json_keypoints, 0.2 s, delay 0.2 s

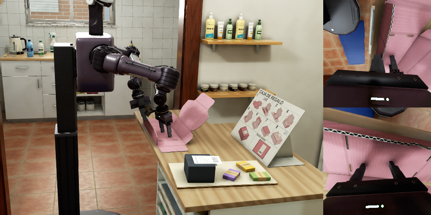R 414 -67 891, 21 5 -98, -26 97 0, 69. L 315 31 942, 23 -34 -91, 97 6 23, 0. Base. Camera -73 -1845 1583, 24 93 -29, 97 -24 4
{"right": {"points": [389.5, -73.8, 1008.6, 425.9, -110.3, 891.4, 402.6, -24.2, 891.3]}, "left": {"points": [286.3, 71.5, 1051.5, 324.2, 31.4, 944.5, 304.8, 30.3, 939.9]}, "base": [0.0, 0.0, 0.000]}

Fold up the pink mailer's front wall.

{"right": {"points": [388.5, -74.2, 994.2, 424.6, -111.0, 877.0, 400.2, -25.1, 876.6]}, "left": {"points": [304.1, 71.6, 1028.9, 354.0, 33.0, 926.3, 335.2, 31.4, 919.7]}, "base": [-0.1, 0.1, 0.000]}
